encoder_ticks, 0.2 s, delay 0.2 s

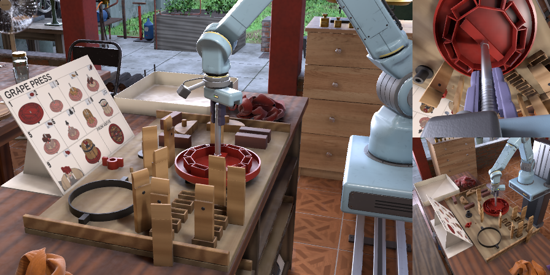R joints -28 31 -18 111 2 47 112, 517 117 175, 0 0 -100, -83 55 0, 15. Torso joints 583. Base. Camera 167 1302 621, 28 -88 -37, -95 -30 0
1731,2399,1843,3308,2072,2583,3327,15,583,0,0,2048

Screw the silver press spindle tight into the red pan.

1608,2423,1668,3323,2203,2609,3765,0,583,0,0,2048
